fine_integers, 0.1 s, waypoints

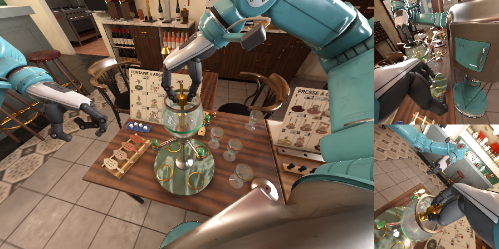R 392 -146 386, -1 2 -100, 55 84 1, 18, tips 15 30 125, 24 64 125, 7 63 125. L 420 105 328, -46 13 -88, 26 97 1, 34, tips 15 -13 111, 16 -81 111, 6 -43 74. Base. Camera 148 -36 575, 60 -30 -74, -45 -89 0
39206,-14608,38600,-8929,-29929,-191,1836,1501,3004,12452,2422,6370,12536,688,6309,12493,41973,10498,32756,-3396,-26249,-936,3407,1530,-1308,11067,1567,-8091,11146,622,-4339,7422,0,0,0

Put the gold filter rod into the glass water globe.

39275,-14545,38590,-18146,-25312,-84,342,1747,4899,11915,2221,5361,12219,629,5517,12180,41998,10468,32773,-3412,-26271,-827,3401,1524,-1309,11068,1564,-8087,11151,623,-4341,7434,18,50,-3
